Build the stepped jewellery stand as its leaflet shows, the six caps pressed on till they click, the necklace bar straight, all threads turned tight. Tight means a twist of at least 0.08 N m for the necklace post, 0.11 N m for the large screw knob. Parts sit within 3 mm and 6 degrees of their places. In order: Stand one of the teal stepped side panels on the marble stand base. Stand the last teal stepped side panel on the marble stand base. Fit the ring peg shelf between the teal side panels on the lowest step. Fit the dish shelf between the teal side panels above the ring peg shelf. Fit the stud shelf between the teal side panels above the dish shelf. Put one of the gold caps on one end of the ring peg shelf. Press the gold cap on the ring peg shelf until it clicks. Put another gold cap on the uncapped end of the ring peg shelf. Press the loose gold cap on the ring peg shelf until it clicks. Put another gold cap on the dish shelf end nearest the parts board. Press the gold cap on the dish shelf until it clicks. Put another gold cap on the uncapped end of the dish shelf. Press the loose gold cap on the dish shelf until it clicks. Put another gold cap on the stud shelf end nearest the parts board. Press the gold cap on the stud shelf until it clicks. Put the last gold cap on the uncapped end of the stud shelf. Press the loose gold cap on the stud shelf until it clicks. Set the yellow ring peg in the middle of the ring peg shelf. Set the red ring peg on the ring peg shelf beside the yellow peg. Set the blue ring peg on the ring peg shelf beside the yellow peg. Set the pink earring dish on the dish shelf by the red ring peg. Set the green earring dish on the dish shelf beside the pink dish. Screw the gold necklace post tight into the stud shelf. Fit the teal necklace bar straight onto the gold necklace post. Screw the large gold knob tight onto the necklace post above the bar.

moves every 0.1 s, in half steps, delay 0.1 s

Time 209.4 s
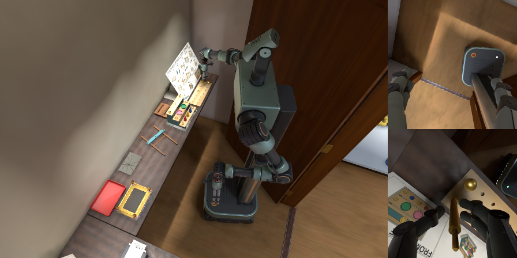C555 R517860644500600499539500408024t500479646i512520647m488520647e561767588 L531859395499600491504509599126t500575645i512426647m488426647e608784389

hold
hold
hold
hold
Rt500505500i500495500m500495500
Rt500506500m500494500
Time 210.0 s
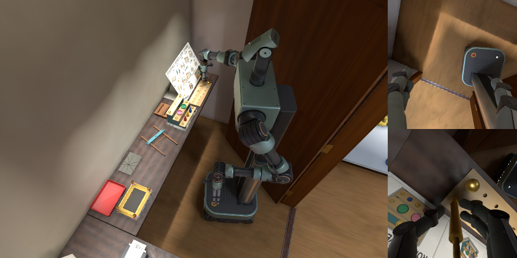C555 R517862644500600500539500408024t500479646i512520647m488520647e559767587 L531859395499600491504509599126t500575645i512426647m488426647e608784389

Rt500506500i500495500m500494500
Rt500506500i500494500m500494500
Rt500506500i500495500m500494500
Rt500506500i500494500m500494500
R502498498t500506500i500494500m500494500
